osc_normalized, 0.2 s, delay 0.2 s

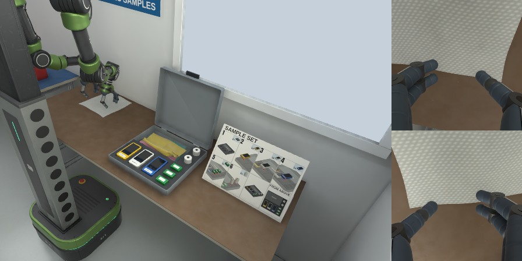R 406 24 58, 14 -1 -99, 99 -2 14, 56, tips 0 -37 145, 12 36 146, -12 36 147. L 410 221 59, 14 0 -99, -99 2 -14, 55, tips 0 37 146, 12 -35 147, -12 -35 147. Base. Camera -581 -1204 982, 70 40 -59, 55 -83 9

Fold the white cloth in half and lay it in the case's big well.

[0.080, -0.003, -0.070, 0.009, 0.074, -0.009, 0.11, 0.000, 0.000, 0.000, 0.000, 0.000, 0.000, 0.000, 0.000, 0.000, 0.088, -0.002, -0.067, -0.007, 0.062, -0.009, 0.12, 0.000, 0.000, 0.000, 0.000, 0.000, 0.000, 0.000, 0.000, 0.000, 0.000, 0.000, 0.000]
